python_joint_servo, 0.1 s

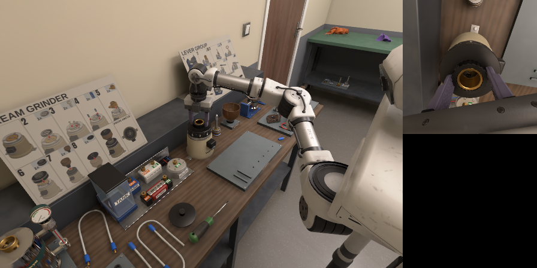R joints 57 107 -86 78 -74 97 -91, 797 -162 146, 0 1 -100, -92 -39 -1, 57. Torso joints 580. Base. Camera 262 440 697, 52 -60 -61, -76 -64 -2
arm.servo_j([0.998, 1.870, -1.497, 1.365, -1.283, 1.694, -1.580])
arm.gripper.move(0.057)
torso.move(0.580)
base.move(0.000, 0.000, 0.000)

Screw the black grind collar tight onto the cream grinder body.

arm.servo_j([0.998, 1.912, -1.552, 1.362, -1.238, 1.657, -1.044])
arm.gripper.move(0.047)
